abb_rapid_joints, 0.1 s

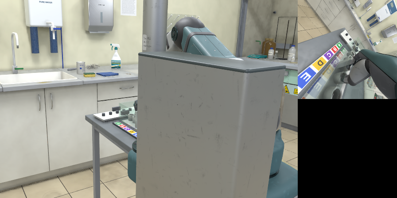R joints -72 56 74 10 -19, 284 683 44, 21 1 -98, 6 100 2, 13, tips 15 27 124, 16 67 125, 6 44 65. Torso joints 670. Base. Camera -440 -316 464, 58 77 -25, 80 -60 3
MoveAbsJ [-71.6,56.4,74.0,9.7,-18.7], vmax, fine, tool0;
g_MoveTo 12.9;
Set_thumb [15.4,27.5,124.1];
Set_index [16.1,66.8,125.3];
Set_middle [6.5,43.9,64.7];
Set_torso [669.8];
Set_base [0.0,0.0,0.0];

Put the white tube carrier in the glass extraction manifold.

MoveAbsJ [-71.6,55.4,74.2,10.4,-18.7], vmax, fine, tool0;
g_MoveTo 14.7;
Set_thumb [15.5,26.7,124.1];
Set_index [15.1,67.9,125.3];
Set_middle [6.5,44.7,69.9];
Set_base [0.1,0.0,0.0];
